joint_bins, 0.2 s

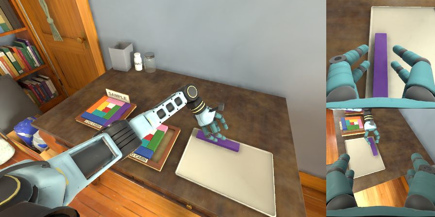R joints 59 61 -24 88 -70 88 -142, 535 -284 344, 32 73 -60, 94 -30 14, 112, tips 19 -66 131, 19 66 131, -19 66 131, -19 -66 131. L joints 55 8 -37 47 78 -77 17, 604 5 67, 1 -73 -68, -100 -2 0, 44, tips 19 30 131, 19 -30 131, -19 -31 131, -19 30 131. Torso joints 656. Base. Camera 129 35 582, 66 32 -67, 44 -90 0

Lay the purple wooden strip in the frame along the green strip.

128 128 128 128 128 128 128 255 128 128 128 128 128 128 128 128 128 128 128 128 128 122 128 115 127 133 119 100 128 128 128 128 128 128 128 128 128 128 128 128 128 128 128 128
